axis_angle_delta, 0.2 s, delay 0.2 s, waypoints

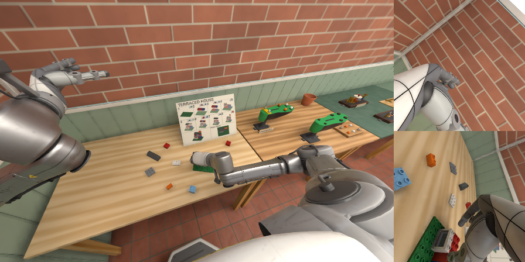R 521 -198 72, 47 -26 -84, 55 84 4, 37, tips 12 13 134, 16 84 135, 7 47 71, -11 45 64. L 589 114 600, 70 -71 2, -71 -70 -1, 104, tips 9 10 133, 25 -112 135, 6 -113 135, -11 -113 131. Camera 132 -30 724, 67 -26 -69, -36 -93 0

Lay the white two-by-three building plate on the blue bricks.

right position: -1.2 0.3 1.1; rotation: 0.57 0.27 -0.77 4.5; gripper: 4.1; thumb: -0.1 -0.2 0.0; index: 0.0 0.5 0.0; middle: 0.0 0.0 0.8; ring: 0.0 -0.1 0.7
left position: 0.1 0.1 -0.1
